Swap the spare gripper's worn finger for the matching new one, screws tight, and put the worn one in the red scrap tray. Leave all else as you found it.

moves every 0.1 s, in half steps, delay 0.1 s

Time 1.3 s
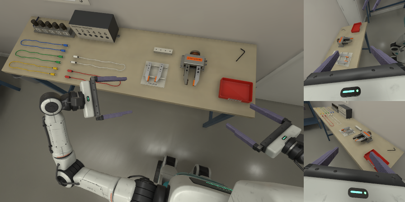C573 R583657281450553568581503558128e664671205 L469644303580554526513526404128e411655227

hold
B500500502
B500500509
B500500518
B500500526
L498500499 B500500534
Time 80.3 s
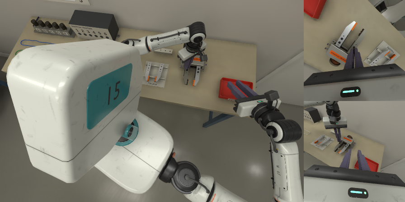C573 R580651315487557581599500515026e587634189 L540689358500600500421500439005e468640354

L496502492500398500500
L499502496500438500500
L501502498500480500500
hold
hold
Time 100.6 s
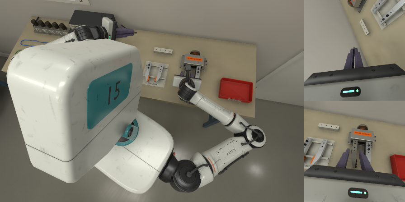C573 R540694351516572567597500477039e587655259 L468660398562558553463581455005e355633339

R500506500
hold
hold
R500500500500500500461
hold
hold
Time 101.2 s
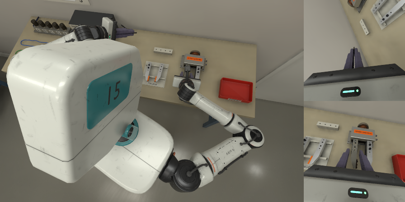C573 R540696351516572567597500477039e587657258 L468660398562558553463581455005e355633339

hold
hold
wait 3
R500496500
R500492500
R500484500
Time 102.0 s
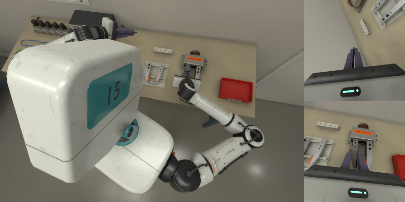C573 R540696351516572567597500477021e587657258 L468660398562558553463581455005e355633339

R500478500
R503468497500498500500
R509462492500494500500
R531464487500486500500
R557474480500476500500
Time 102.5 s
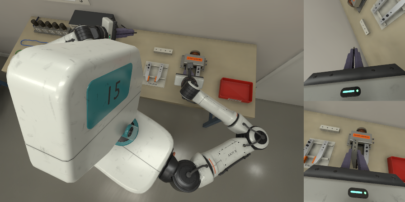C573 R543687349512572568598500482021e590652254 L467660398563558553463581455005e355633339

R582486473500464500500
R597496470500456500500
R599500470500456500500
R597502470500458500500
R596508469500460500500
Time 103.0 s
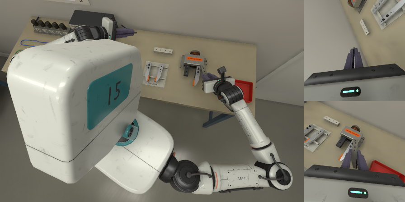C573 R566685342488572568599500517021e596647227 L468660398563558553463581455005e355633339

R594514468500458500500
R596518467501456498500
R601522466501456498500
R596524467501456498500
R587524470501460498500
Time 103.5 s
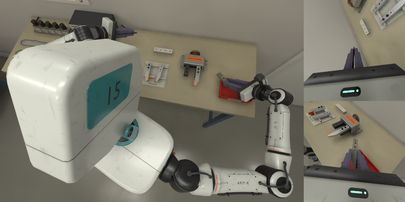C573 R594690333462572558584501555021e596648222 L468660398562558553463581455005e355633339

R573520474499468497500
R552514481499476497500
R533510487499484497500
R514506494
hold
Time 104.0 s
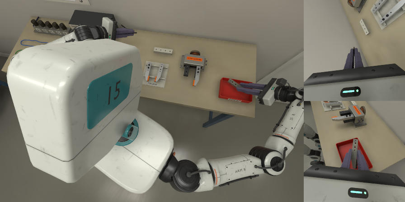C573 R609694328449572547568500573021e595649238 L468660398562558553463581455005e355633339

R500500500
hold
R500502500
R500510500500498500500
R500522500
R500536500
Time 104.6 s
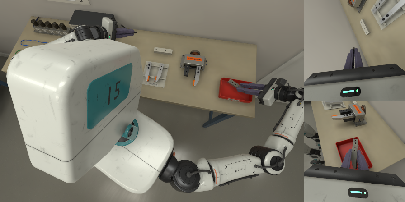C573 R610695327449572547568500574021e595649239 L468660398562558553463581455005e355633339

R500544500
R500540500
R500530500
R500520500
R500510500500500500516
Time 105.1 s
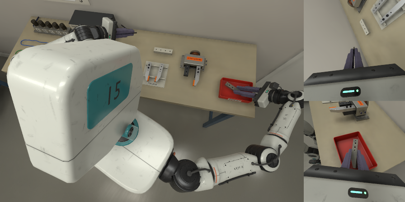C573 R609705327449572547567500574021e594653240 L468660398562558553463581455005e355633339

R500504500
hold
hold
hold
hold
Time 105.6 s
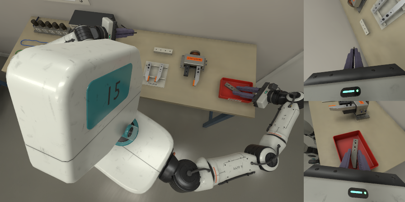C573 R610706327449572547567500574037e594654240 L468660398562558553463581455005e355633339

hold
hold
R500492500
R500482500
R499464502
R495452503500502500500
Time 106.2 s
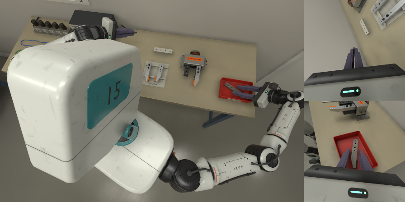C573 R610705327449572547568500574037e594653240 L468660398562558553463581455005e355633339

R479448506500506500500e509478471
R458450512500510500500
R431458518502516501500
R409464524501522503500
R397468527501524503500
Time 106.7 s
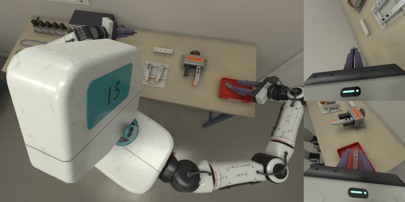C573 R600692330453572551573499568037e596648230 L468660398563558553463581455005e355633339

R392468529501524503500
R392472529501524503500
R392476529502526501500
R391486529502526501500
R389492528503526503500
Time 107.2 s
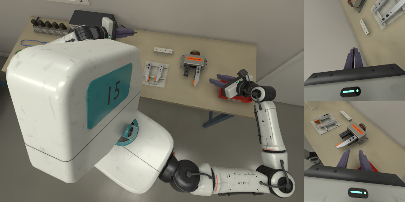C573 R568683339469572562589499546037e596646224 L468660398562558553463581455005e355633339

R391496529501526503500e502496549
R391498529501526503500e499496571
R391500529501526503500e490506591
R391500529501526503500e478518611
R393502527502528501500e463520627
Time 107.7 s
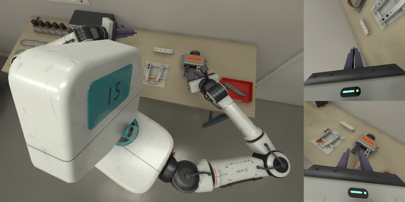C573 R540683346482571569597500525037e595646239 L468660398562558553463581455005e355634339

R393506527502528501503e443520637
R393512527502528501500e426520636
R396522526502526501500e408520628
R396530526502526501500
R396536524502524501500
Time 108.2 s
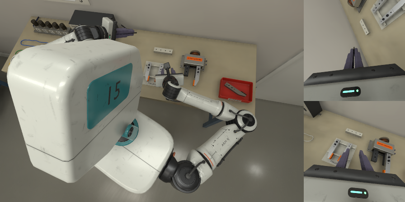C573 R510686354501570572600500499040e577651276 L468660398562558553463581455005e355634339

R401534522502522501500e387506582
R412530519502520501500e397474569
R435522513500514500500e420462548
R460514506500508500500e452470527
R482506503499504502500e480484511
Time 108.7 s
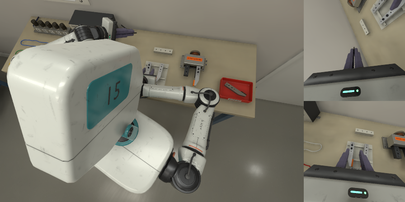C573 R485695360516569571598499479040e548650298 L467660398562558553463581455005e355634339

Re495494503
hold
hold
R501510504
R501522509500498500500
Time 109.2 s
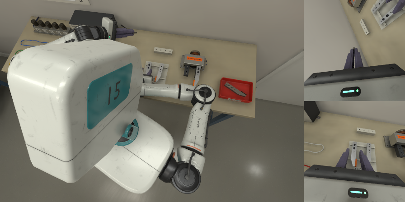C573 R483695360517569570597500477040e546648299 L468660398562558553463581455005e355633339

R503532511
R503536511500498500500
R502528507
R501516503
hold
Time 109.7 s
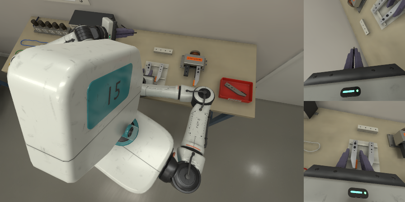C573 R484703363516569571598500478040e546651299 L468660398562558553463581455005e355633339

R500502500
R500500500500500500460
hold
hold
hold
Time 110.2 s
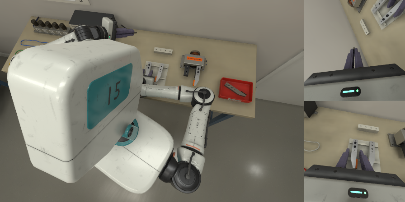C573 R484704363516569571598500478040e546652298 L468660398562558553463581455005e355633339

hold
hold
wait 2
R500494500
R501486498
R503476497
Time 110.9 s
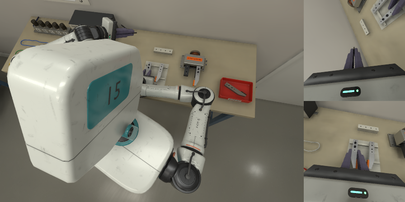C573 R484703363516569571598500478021e546651299 L468660398562558553463581455005e355633339

R510468495
R535464490
R564466484
R589472475
R608474471500502500500
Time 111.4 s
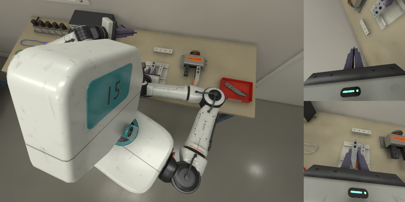C573 R494694359515569571598500478021e554647296 L468660398563558553463581455005e355633339

R616476471e600474428
R618478472
R617484474
R612494476
R595504484
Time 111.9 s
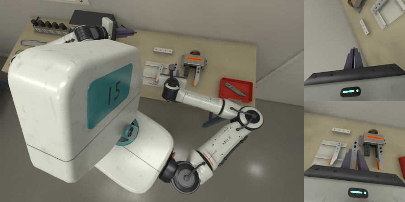C573 R526689352516569571598500478021e581642274 L468660398563558553463581455005e355634339

R573514489501502498500e535502435
R543516497e517498465
R518514502
hold
R500502500
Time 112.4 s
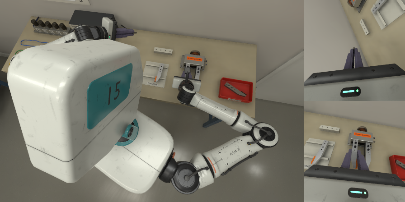C573 R540692350517569571597500477021e590642259 L468660398562558553463581455005e355633339

hold
hold
R499504502
R501508504
R502510507
R503512505
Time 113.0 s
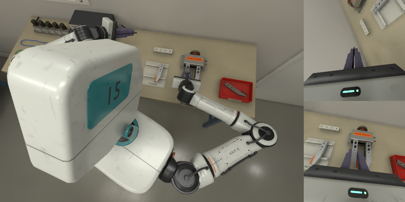C573 R540693350517569571597500477021e590643259 L468660398562558553463581455005e355633339

R501512503
R500510500
R500508500
R500506500
hold
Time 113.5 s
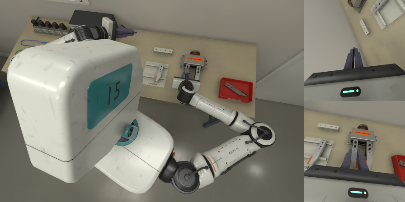C573 R540696351517568571597500477021e589645259 L468660398562558553463581455005e355633339

hold
R500504500499500502516
hold
hold
hold
R499494497
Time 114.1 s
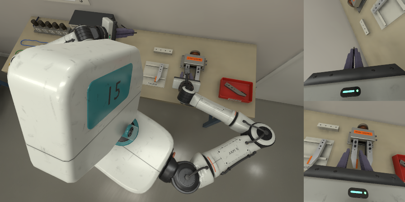C573 R540697351516569571597500477037e589645259 L468660398562558553463581455005e355633339

R499488496
R500478492
R504466487501498498500
R518452476503494499488 L508502496496500499500
R537442463504490499500 L523506488489500501500
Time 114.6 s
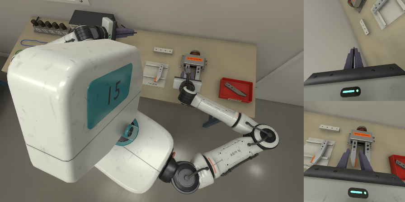C573 R542689348515568572598500479037e592641254 L468660398563558552463581454005e356634339

R552438453504486499500 L547512477477498501500
R563436446504482499500 L574522464461498505500
R570434442506482500500 L591528455451496508500
R573432441508480500500e493474347 L603530446450494514500e656544592
R573432441506480500500 L606530443452492519500
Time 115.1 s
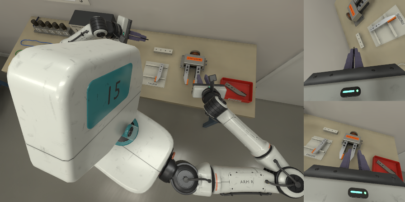C573 R557672334505564577600500493025e597635225 L486665389559575531462560430005e376649357

R573432441506480500500 L603528444457490524500
R570436444506480500500 L603528446462488528500
R565440447506482500500 L603528446470484530500
R552450455506486502500 L601528445475482534500
R532466470504490501500 L600526449480482536500
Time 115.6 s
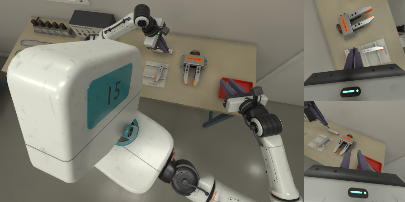C573 R576654318491559581599500511025e589634193 L515673374533594505462518409005e423649370

R517482484503494499500 L596524454487482534500
L590522459495482530500
L573516466501486525500
L551512478503490518500
R500500500 L531508489503494509500
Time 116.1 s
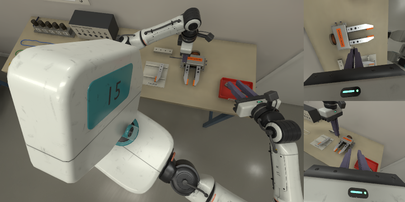C573 R580651315488557581599500514025e587634189 L538679362502600499475499403005e464637357

hold
L504500501
hold
hold
L500514500
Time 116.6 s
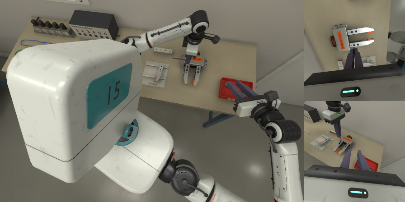C573 R580651315488557581599500515025e586634189 L540679362500600500476500403005e470635352

L500528500
L500532500e492512506
L502528501
L500520500
L500516500
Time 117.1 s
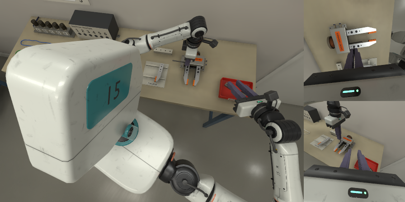C573 R580651315488557581599500515025e586634189 L541686362500600500476500403005e469638353

L500510500
L500506500500508500500
L503502503500546500500
L505502506500588500500
L506502506500608500500
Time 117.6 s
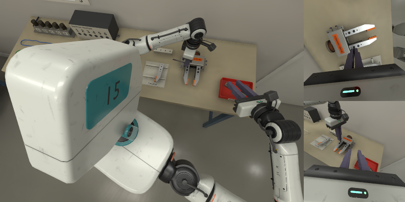C573 R580650315488557581599500515025e586634189 L541688362500600500453500412005e468639353

L507502504500610500500
L508502502500610500500
L510502501500612500500e503486497
L509502499498612499500
R500500500 L509502499498610499500
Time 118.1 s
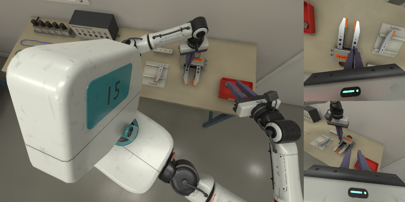C573 R580651315488557581599500515025e586634189 L543688363500600500400500499005e470637352

L508502496500610500500
L508502494500610500500
L506502494500610500500
L505502491500610500500e501494498
L503502490500612500500e500494500
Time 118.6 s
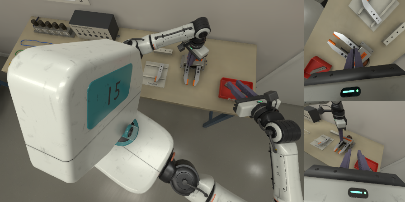C573 R580651315488557581599500515025e587634189 L545688362500600500451500587005e472635350

L500502492500612500500e497494503
L499502491498610499500
L496502492498610499500
L496502492500610500500
L494502494500610500500
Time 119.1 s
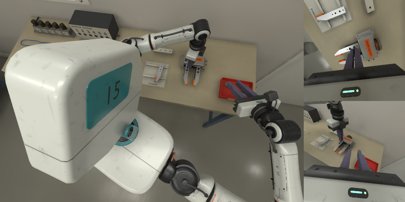C573 R580651315488557581599500515025e586634189 L545689360501600500553500585005e471634351

L493500496500610500500
L492500498500610500500
L492500500500610500500e494494506
L491500501500610500500e491494508
L493500502502610501500e492494506
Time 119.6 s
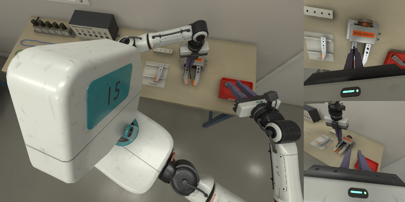C573 R580651315488557581599500515025e586634189 L542689359500600499600500494005e469634353

L494500505502610501500
L494500506500610500500
L496500507500602500500
L499500504501564498500
hold
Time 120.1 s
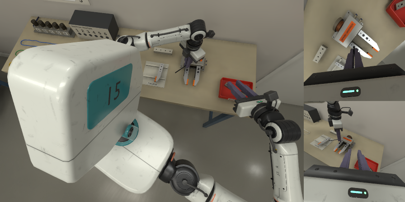C573 R580651315488557581599500515025e587635189 L541689360500600500550500413005e467634354

hold
L502500501500500500500
hold
hold
L503496499500484500500
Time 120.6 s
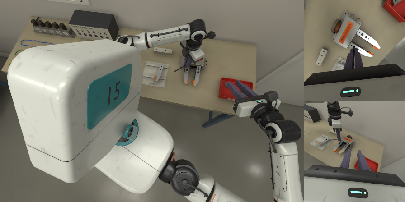C573 R580651315488557581599500515025e587635189 L541689360500600499546500411005e467634354

L503490497500464500500
L504492495501434498500e502494501
L504498495500406500500e505494497
L505500497500396500500
L508500496500394500500
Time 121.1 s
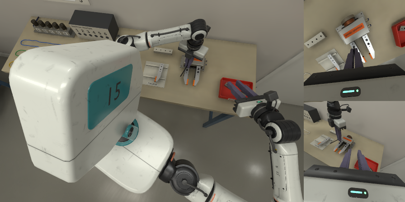C573 R580651315488557581599500515025e587635189 L542687359500600500588500453005e468633354

L507500498500392500500
L508500500499392502500
L508500502499394502500e512496489
L507500504500394500500e508496494
L506500506501392498500e505500497
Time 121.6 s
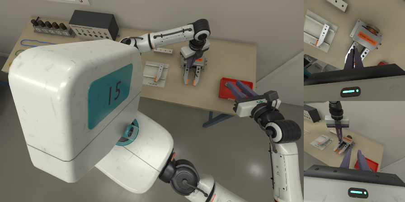C573 R580650315488557581599500514025e587635189 L544687359500600500586500552005e470634351

L505500506500392500500e508500494
L505500506500394500500
L502500507500394500500
L500500508500392500500
L498500508500392500500e500500500
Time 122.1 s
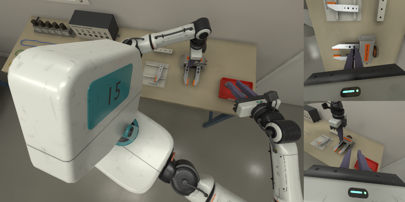C573 R580651315488557581599500514025e587634189 L545687361500600500499500600005e472634350

L498500508500394500500e497498501
L496500507500394500500e495502503
L494500506498392499500e492504506
L492500506498392499500
L492500504500392500500
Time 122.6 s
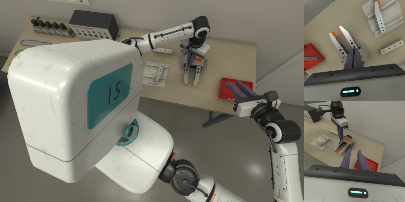C573 R580650315488557581599500515025e587634189 L543687363500600500408500540005e471635351

L494500500500394500500
L492500498500394500500
L492500498498392499500e489504509
L492500498500392500500
L493500496500400500500
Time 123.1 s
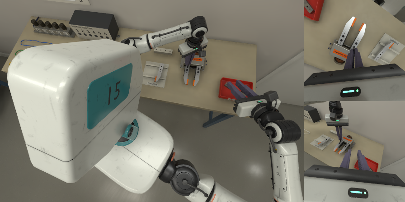C573 R580651315488557581599500515025e587634189 L542687363500600500413500450005e469637353

L497506495500440500500
L500510500500488500500
L503508503500544500500
L505504504500588500500
L508504502500608500500
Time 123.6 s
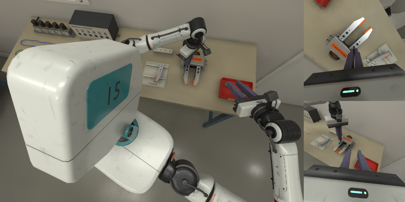C573 R580650315488557581599500515025e587634189 L541688363500600500420500440005e468638353

L510504501500612500500e508488494
Re499494497 L509504499500612500500e509486492
L509504497500612500500
L508504496500610500500
L508504494500610500500
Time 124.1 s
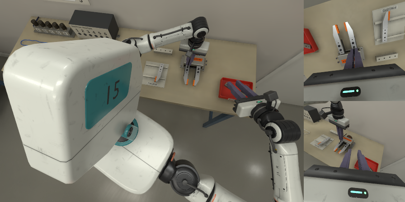C573 R580651315488557581599500515025e586634188 L544688363500600500409500541005e470636351

L507504492500612500500
L505504491500612500500
Re500502500 L503504490500610500500e501494498
L501504490499610502500e501494498
L499504491500610500500e499498504
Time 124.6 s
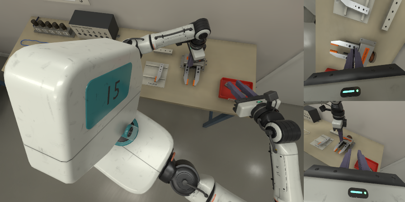C573 R580651315488557581599500515025e586634188 L545689361500600500492500600005e472635350

L497504491498612499500e496500507
L496504492498612499500e494500506
L494504492500610500500
L494504494500610500500
L493504496499610502500
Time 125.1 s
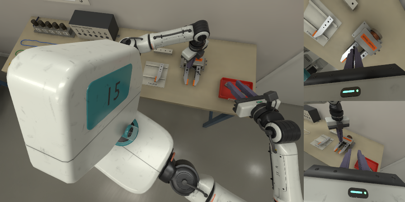C573 R580651315488557581599500514025e586635189 L544689359500600501584499555005e470634352

L492504498500610500500
L492504500500610500500e486496510
L493504502498610499500
L492504504497610501500
L494504505500610500500
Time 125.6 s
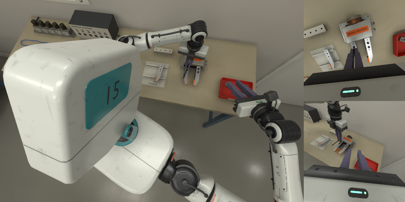C573 R580651315488557581599500515025e586634189 L542689359500600500588500453005e468634354

L496504505500604500500
L499504504500564500500
hold
L500504500500502500500
hold
